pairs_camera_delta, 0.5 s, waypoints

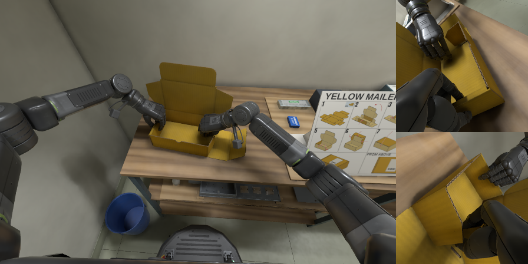R 41 12 710, -5 37 93, -99 -12 -1, 0, tips 17 43 123, 18 58 127, 5 52 124, -13 50 120, -27 52 109. L -167 -16 697, 1 60 80, -99 -9 7, 1, tips 15 -32 124, 17 -50 124, 6 -46 62, -9 -40 61, -21 -40 55. Base. Head 2 50. Camera 1403, 0 -62 -78

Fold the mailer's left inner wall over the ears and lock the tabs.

R: position x=+4 y=+17 z=+15 rotation rx=-1.7 ry=+1.3 rz=-1.6 thumb thumb_x=+0 thumb_y=+19 thumb_z=-8 index index_x=+2 index_y=-18 index_z=-7 middle middle_x=+0 middle_y=-3 middle_z=-1 ring ring_x=+1 ring_y=+0 ring_z=+0 little little_x=+0 little_y=+0 little_z=+0 | L: position x=-3 y=+16 z=+15 rotation rx=-1.1 ry=-0.1 rz=+0.3 grip=-1 thumb thumb_x=+2 thumb_y=-22 thumb_z=-7 index index_x=+3 index_y=+15 index_z=-7 middle middle_x=+0 middle_y=+1 middle_z=+1 ring ring_x=-1 ring_y=-1 ring_z=-4 little little_x=+0 little_y=-1 little_z=-3 | base forward=+0 left=+0 turn_left=+0.0
